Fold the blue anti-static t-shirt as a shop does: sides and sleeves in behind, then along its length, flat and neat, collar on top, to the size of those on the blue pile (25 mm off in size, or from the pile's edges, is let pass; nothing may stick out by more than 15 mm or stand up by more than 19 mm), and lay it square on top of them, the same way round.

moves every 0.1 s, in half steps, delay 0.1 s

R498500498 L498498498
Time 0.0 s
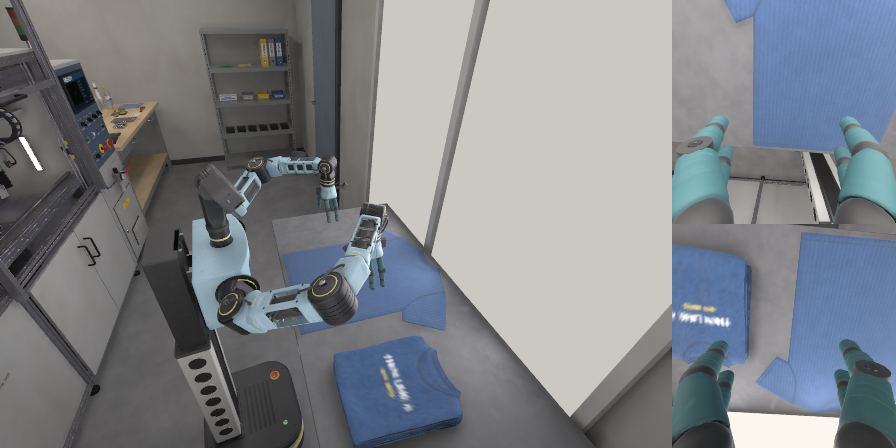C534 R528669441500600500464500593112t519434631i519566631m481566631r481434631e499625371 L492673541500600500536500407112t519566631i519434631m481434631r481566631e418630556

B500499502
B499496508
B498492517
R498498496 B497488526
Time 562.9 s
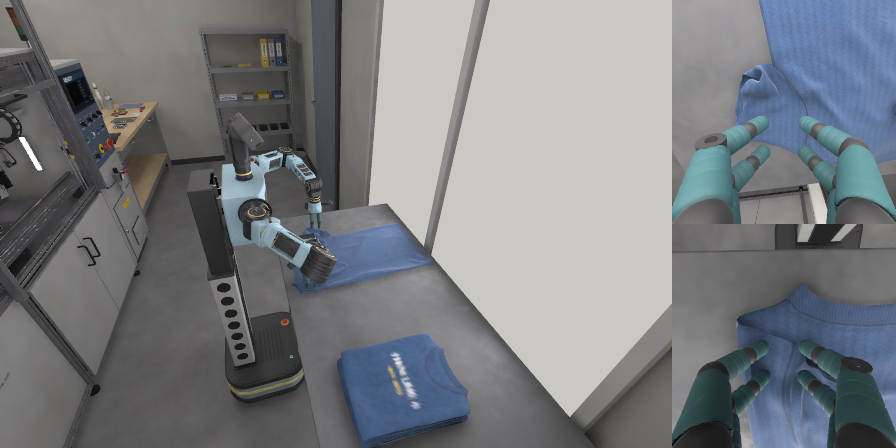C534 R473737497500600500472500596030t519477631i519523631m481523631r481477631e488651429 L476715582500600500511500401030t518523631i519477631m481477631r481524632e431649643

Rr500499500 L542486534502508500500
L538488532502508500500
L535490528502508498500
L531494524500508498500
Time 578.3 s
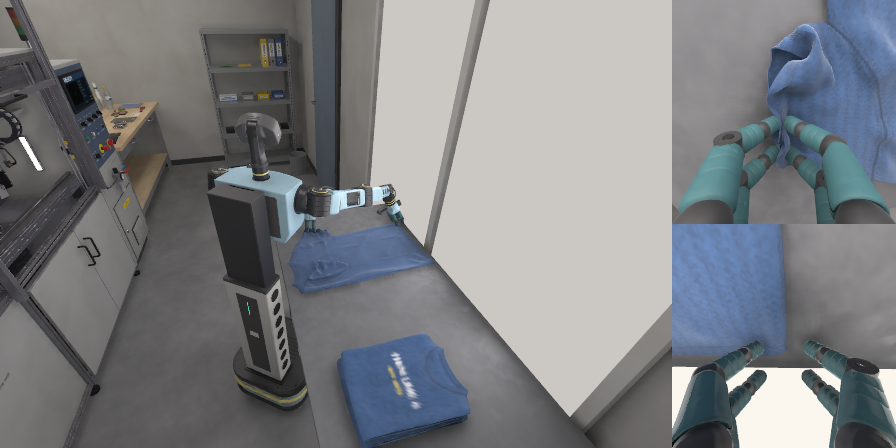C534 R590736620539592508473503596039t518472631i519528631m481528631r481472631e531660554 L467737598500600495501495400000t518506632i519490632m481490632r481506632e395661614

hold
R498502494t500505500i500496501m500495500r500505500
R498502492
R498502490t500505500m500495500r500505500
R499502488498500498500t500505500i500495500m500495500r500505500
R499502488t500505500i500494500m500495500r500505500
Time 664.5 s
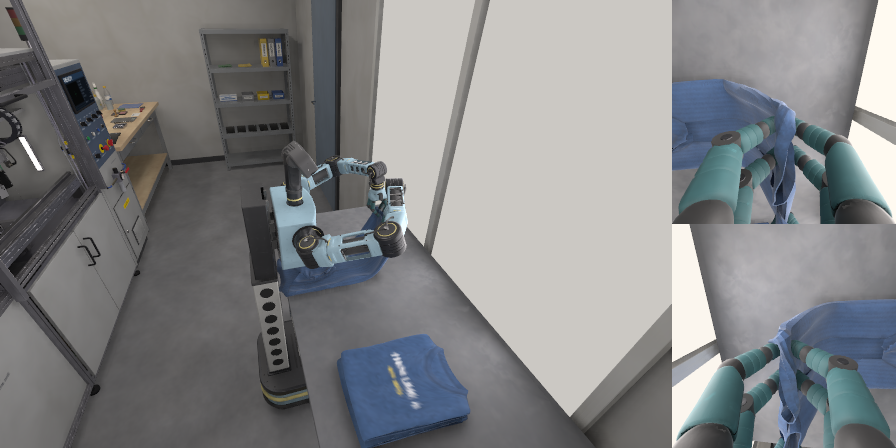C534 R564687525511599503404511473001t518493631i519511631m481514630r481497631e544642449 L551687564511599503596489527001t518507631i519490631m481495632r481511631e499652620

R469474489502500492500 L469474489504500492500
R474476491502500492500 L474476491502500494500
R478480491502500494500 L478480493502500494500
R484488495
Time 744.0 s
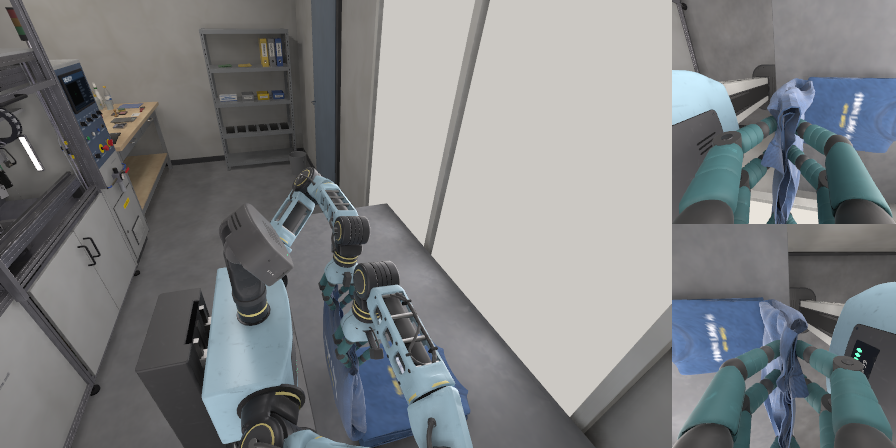C534 R511649352484599496404483477003t519495631i519515631m481512632r481492632e536611281 L501649391484599496596517524003t519509631i519489632m481490633r481509632e482603464

hold
hold
hold
hold
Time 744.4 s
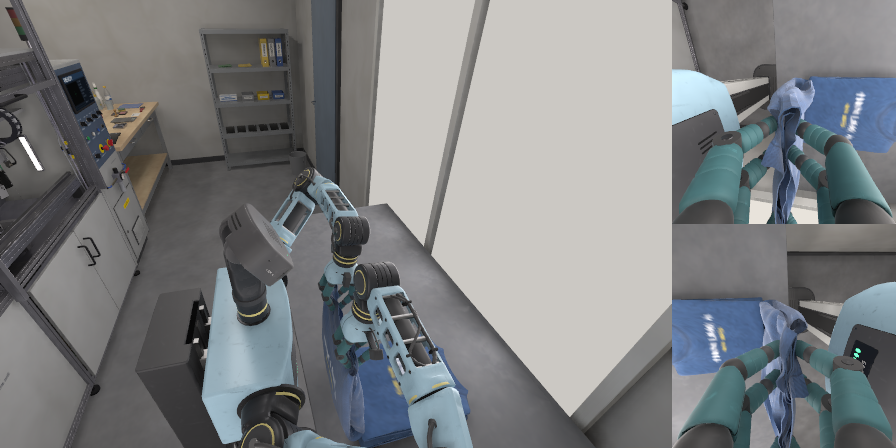C534 R511649352483598496404483477003t519495631i519515631m481512632r481492632e536611281 L501649391483598495596517524003t519509631i519489632m481490633r481509632e482603464

L496498500
hold
L496498498
hold
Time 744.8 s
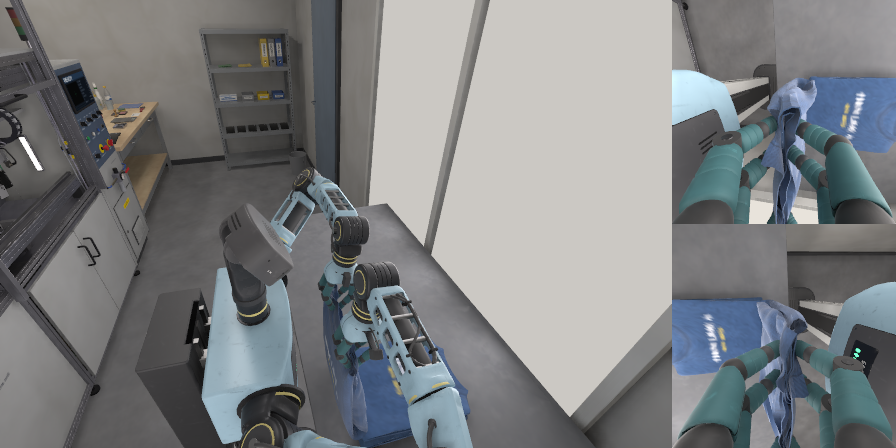C534 R511649352483598496404483477003t519495631i519515631m481512632r481492632e536611281 L501649391483598495596517524003t519509631i519489632m481490633r481509632e482603464

hold
hold
hold
R498508500 L500510500
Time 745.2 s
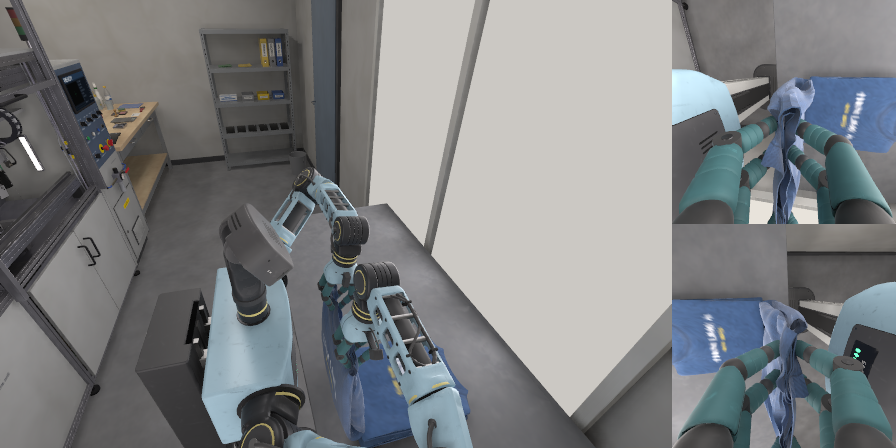C534 R511649352483598496404483477003t519495631i519515631m481512632r481492632e536611281 L501649391483599495596517524003t519509631i519489632m481490633r481509632e482602464

R502518500e500504498 L502520502
R506526500 L504528502
R508530502 L508530502
R510530502 L512530503
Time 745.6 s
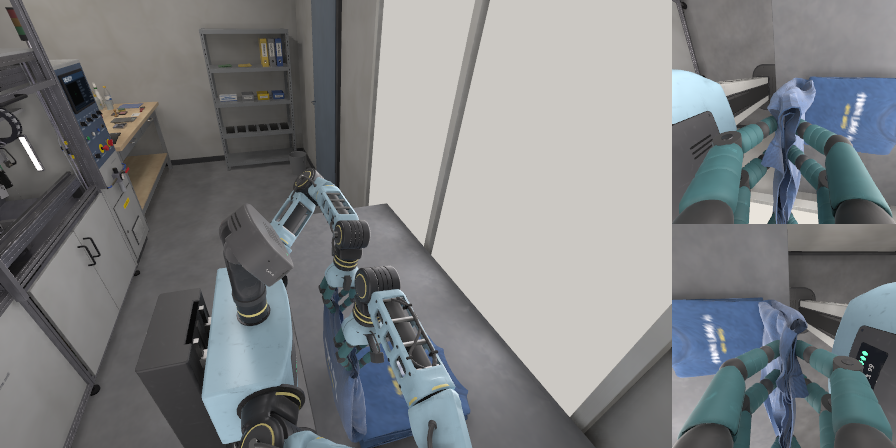C534 R511652352483598496404482477003t519495631i519515631m481512632r481492632e536612281 L501652391483598495596517524003t519509631i519489632m481490633r481509632e482604464

R514528503 L516528503
R520526505500500498500 L520524505
R528522507 L526522507502500498500
R534520508500500496500 L534520508502500496500
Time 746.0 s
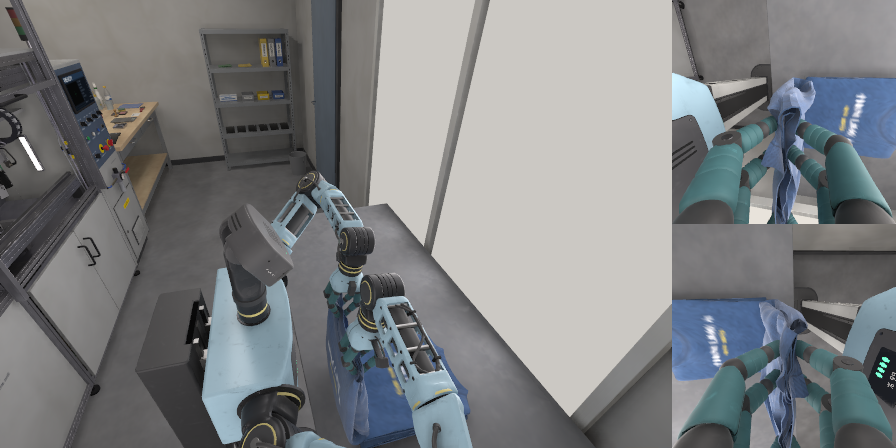C534 R515657353483599496404483477003t519495631i519515631m481512632r481492632e537615281 L505657392483598495596518524003t519509631i519489632m481490633r481509632e484606465

R540518508502500496500 L541520510
R545518510502500496500e504508502 L545520512502500496500
R547520510502500496500 L545520512502500496500
R547522512 L545520510
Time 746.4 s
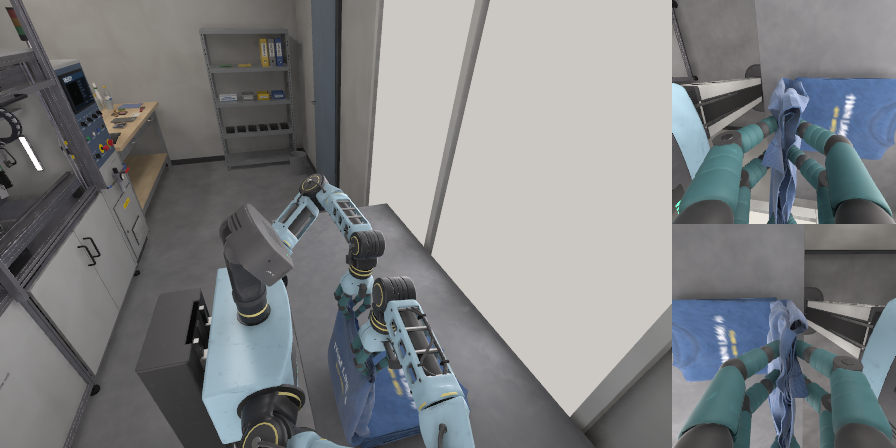C534 R522661354485599496404484476003t519495631i519515631m481512632r481492632e538617281 L512661394485599496596516524003t519509631i519489632m481490633r481509632e486608464

R545524512500500496500 L545524510500500496500
R545526512 L545526510500500496500e512508495
R543526510502500496500 L543528512
R543528510 L543528512502500496500
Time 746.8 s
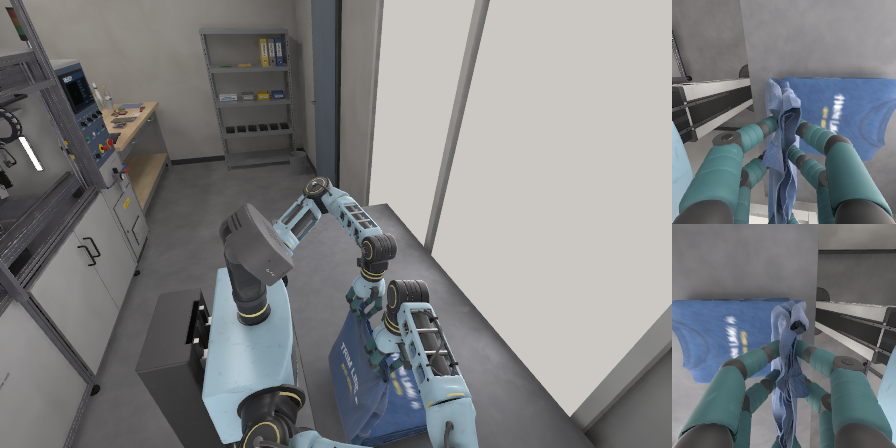C534 R531665357486599496404486476003t519495631i519515631m481512632r481492632e539619283 L521666396486599496596514524003t519509631i519489632m481490633r481509632e489610464

R543528510 L543528510
R541530510 L543530510
R541530510e504508508 L541530510
R539532510e504508510 L539530510
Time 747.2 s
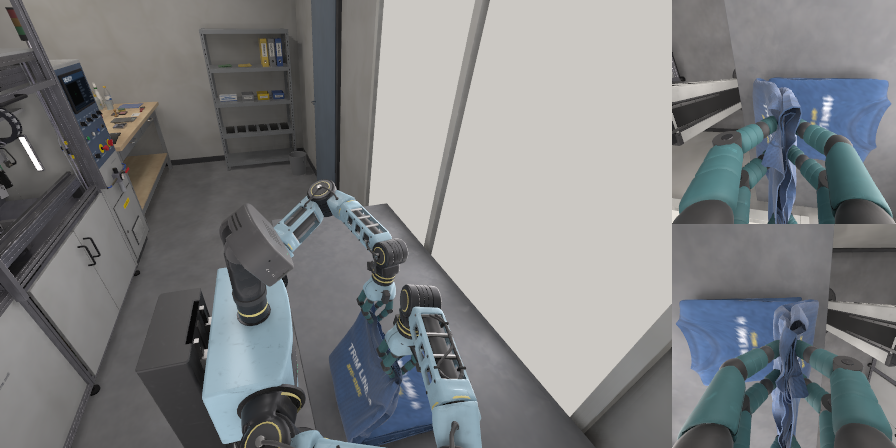C534 R539671359487599497404486476003t519495631i519515631m481512632r481492632e541623284 L529671398487599497596513524003t519509631i519489632m481490633r481509632e492612462

R538530508e507514514 L536530508
R534530508e507516512 L534530508
R534530508 L534532508
R532532506 L532530508
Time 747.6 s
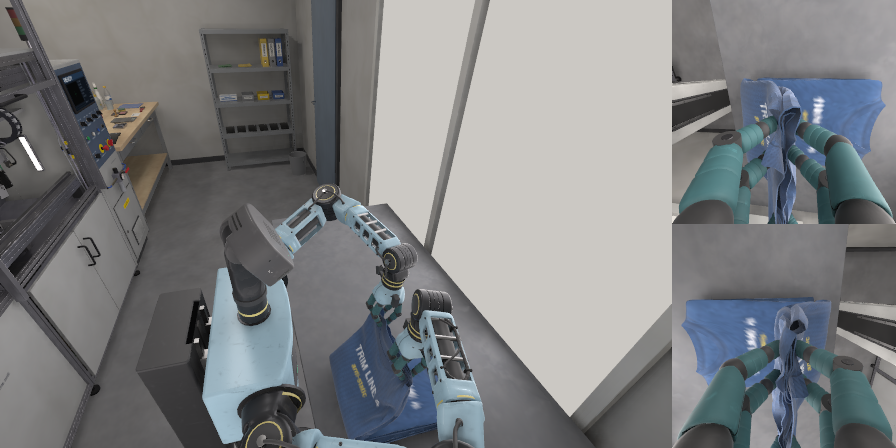C534 R546676360487599497404487476003t519495631i519515631m481512632r481492632e542625286 L536676400487599497596513524003t519509631i519489632m481490633r481509632e495615461

R530530507 L530530507500500500500
R528528507500500500500 L528528507
R526528507 L526528507
R524526505 L524526507
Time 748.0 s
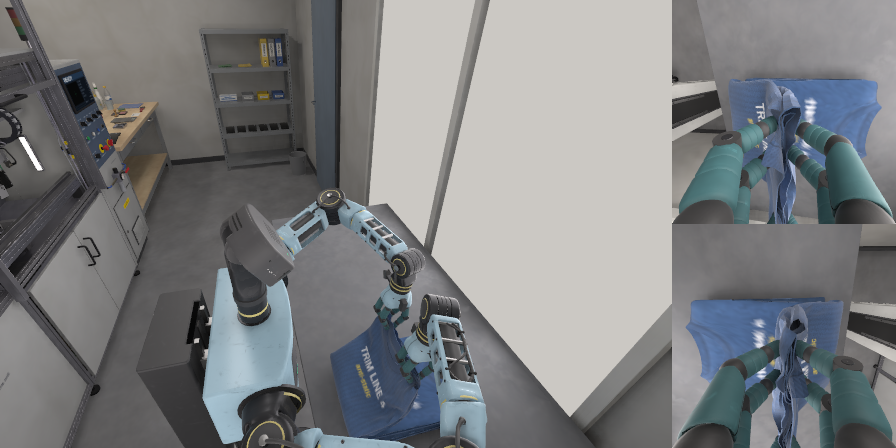C534 R551682362487599497404486476003t519495631i519515631m481512632r481492632e543627288 L541682401486599497596514524003t519509631i519489632m481490633r481509632e498618460

R522524505 L522524505
R518522505 L518522505500500500500
R514518503500500500500 L514520503
R508512502
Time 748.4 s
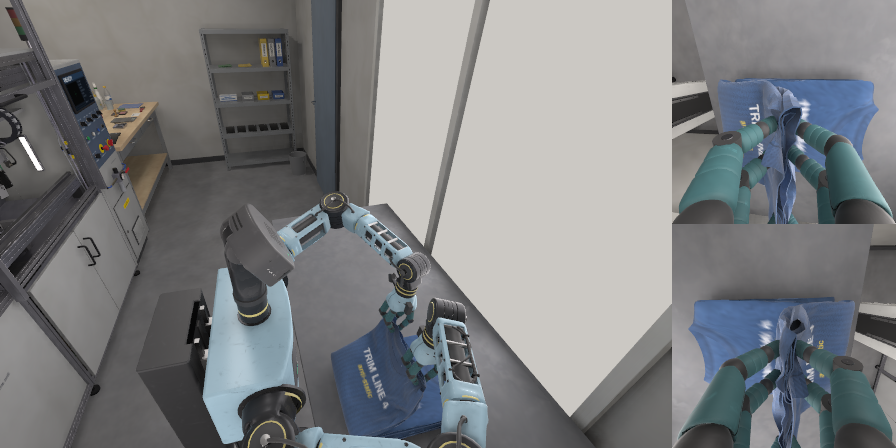C534 R556686363486599497404486476003t519495631i519515631m481512632r481492632e543630290 L546686402486599497596514523003t519509631i519489632m481490633r481509632e500620458

L504506500
L500500500
hold
hold
hold
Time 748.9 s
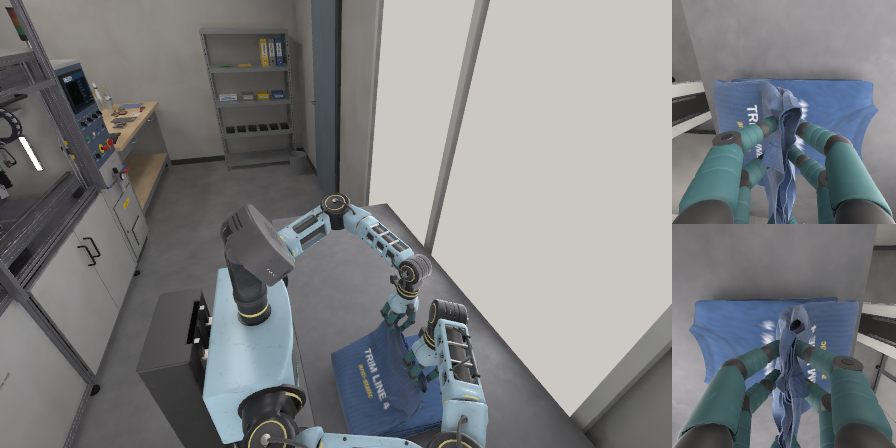C534 R556688363486599497404486476003t519495631i519515631m481512632r481492632e544631291 L547688402486599497596514523003t519509631i519489632m481490633r481509632e501621458

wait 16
R506502502 L504502502
R514506503 L512506503
R520510505 L520510505
R524512505 L524514505
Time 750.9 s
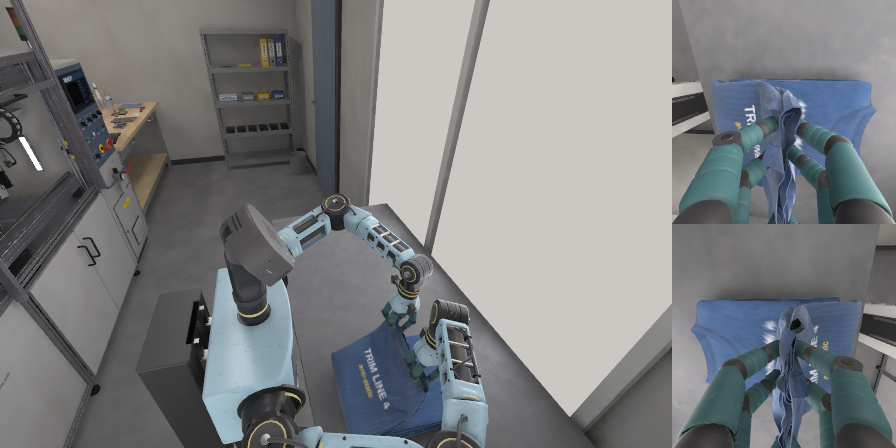C534 R558688363486599497404486476003t519495631i519515631m481512632r481492632e544631292 L548688403486599497596514523003t519509631i519489632m481490633r481509632e501621457

R526516507500500500500 L526516507498500500500
R526518507 L528518507
R528520507500500502500 L528518507
R530520507e503510524 L530522507500500502500
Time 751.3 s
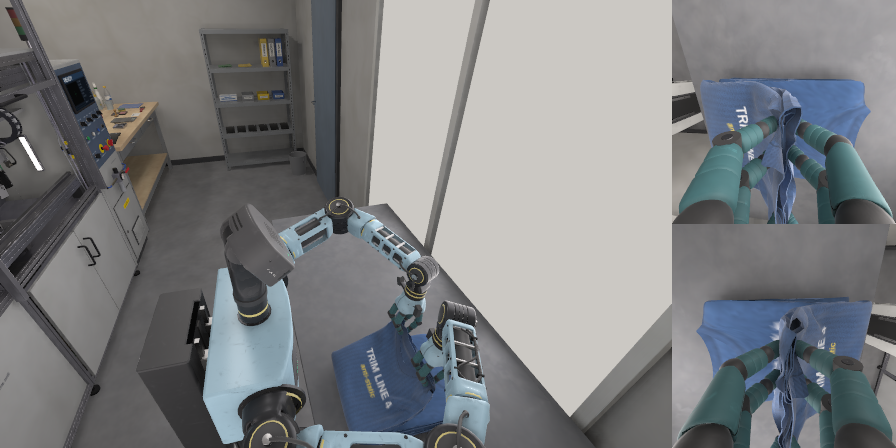C534 R563691365486599496404485476003t519495631i519515631m481512632r481492632e544633294 L553691404486599496596515523003t519509631i519489632m481490633r481509632e503624456

R532522506e503506528 L530524507
R530526507 L530526509
R530528509 L530528507
R530530509500500500500 L530530509500500500500
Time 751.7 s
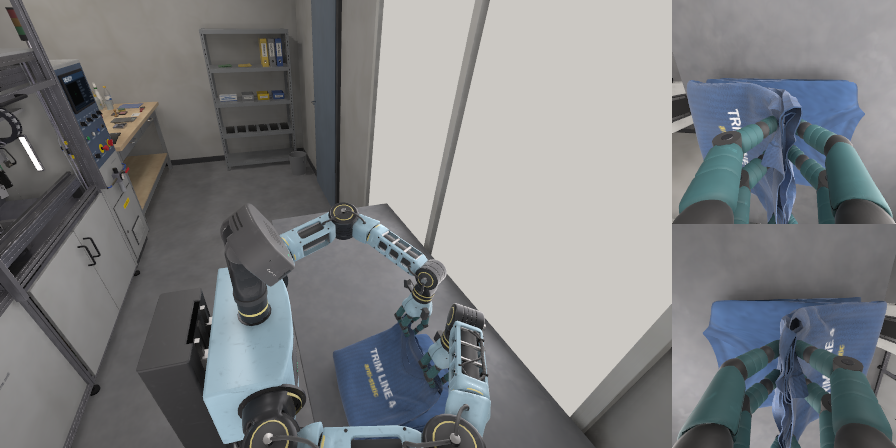C534 R569696366484599496404484476003t519495631i519515631m481512632r481492632e545634298 L559696405484599496596516523003t519509631i519489632m481490633r481509632e506627452

R528532507 L528532507
R528534507 L528534507
R526534505500500500500 L526534507500500500500
R524534507 L524534507
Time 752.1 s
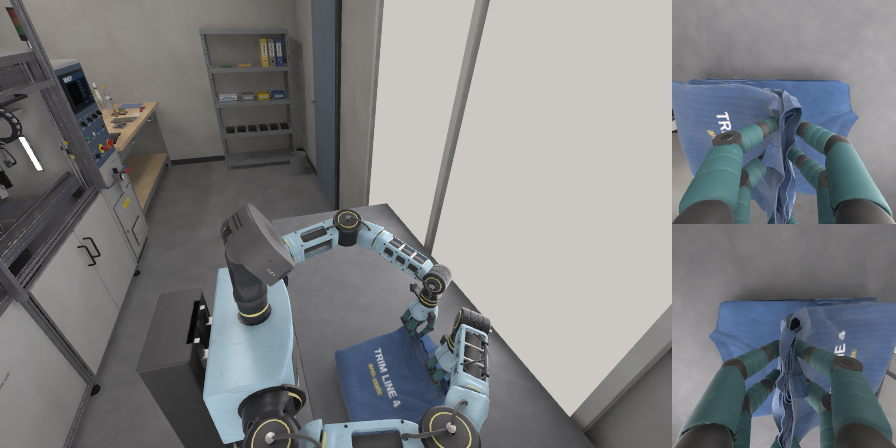C534 R574702367484599496404483476003t519495631i519515631m481512632r481492632e545638303 L565702407484599496596517523003t519509631i519489632m481490633r481509632e509631449

R522536505500500500500 L522536505500500500500
R520536505500502500500 L518536505500500500500
R516534503500502502500 L516534503
R514532503 L514532503500500500500
